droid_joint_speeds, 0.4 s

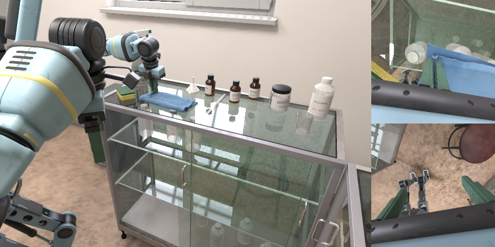R joints 158 65 -87 116 -56 115 -120, 360 -319 1148, 0 1 -100, 0 -100 -1, 110. L joints 131 44 -92 87 89 -98 86, 585 301 987, 9 13 -99, 69 -72 -3, 5. Torso joints 374. Camera 406 -809 1453, 25 83 -50, 96 -28 0

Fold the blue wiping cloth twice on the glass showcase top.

[0.00, 0.00, 0.00, 0.00, 0.00, 0.00, 0.00, 0.00, 0.10, -0.08, 0.07, -0.15, 0.01, -0.12, -0.07, 0.95, 0.000]
